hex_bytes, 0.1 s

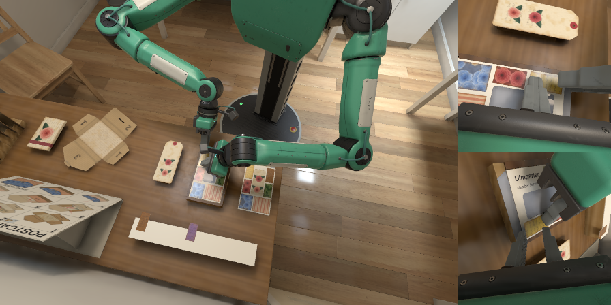R -89 716 340, -13 77 -63, -16 -64 -75, 25. L -89 731 287, -61 78 13, 20 -1 98, 0. Base. Camera 781, 0 91 41, 100 0 0

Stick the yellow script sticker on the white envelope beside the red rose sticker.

7F6859855800800800C5C7ED7FD762800800800FFF800800800
